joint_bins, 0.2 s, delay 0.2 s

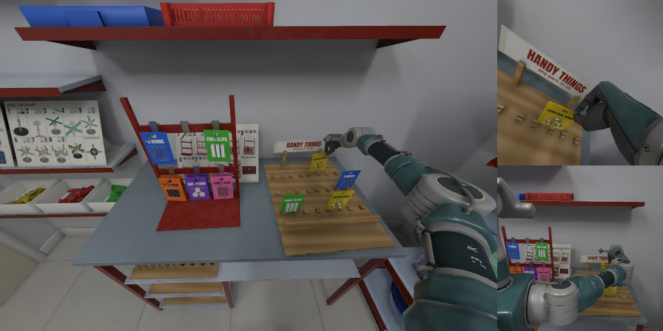R joints 81 52 -83 44 87 -35 -1, 745 -502 169, 23 -3 -97, 96 -14 24, 0, tips 15 39 124, 17 52 125, 6 44 71, -9 40 63, -21 39 57. Torso joints 753. Base. Camera 140 -19 626, 77 -12 -63, -16 -99 0

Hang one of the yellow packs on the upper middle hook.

128 128 128 128 128 128 128 0 128 128 128 128 128 128 128 128 127 128 128 127 128 128 127 128 128 128 128
